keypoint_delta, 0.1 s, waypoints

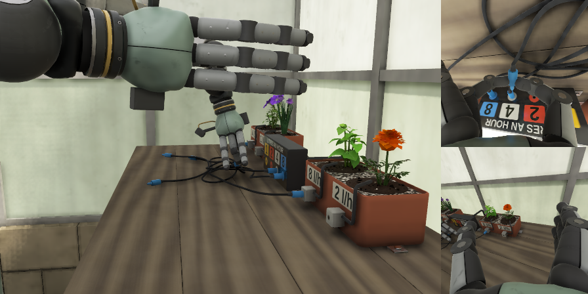R 32 -16 428, 86 7 50, 50 5 -87, 126, tips 0 -75 145, 23 74 147, 0 74 147, -23 74 147. L 57 236 988, 29 94 -17, 17 13 98, 6, tips 0 10 127, 23 -104 128, 0 -14 131, -23 -100 131. Base. Camera 1099, 0 19 98, 100 0 0

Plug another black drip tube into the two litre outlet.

R501500500 L480501482488501487482503502t500481484i500499499m500525485r500497496 B501500500
